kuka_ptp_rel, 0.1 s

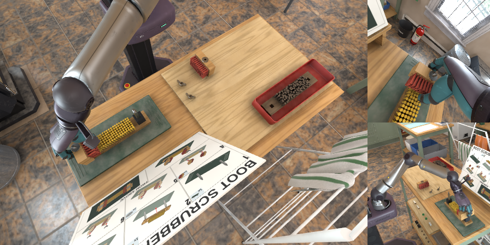R joints 5 54 -63 71 28 50 34, 513 -442 100, 0 3 -100, 0 -100 -3, 65, tips 15 5 125, 24 85 126, 6 85 126, -10 43 57, -22 41 52. Torso joints 607. Base. Camera 783 -242 660, -26 19 -95, 57 82 1

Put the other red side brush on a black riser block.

GRIP(70.7)
SET_index({index_x 0.1, index_y -1.5, index_z 0.1})
SET_middle({middle_x 0.0, middle_y -1.6, middle_z 0.1})
SET_ring({ring_x 0.0, ring_y -1.1, ring_z 3.7})
SET_little({little_x 1.0, little_y -1.3, little_z 3.8})
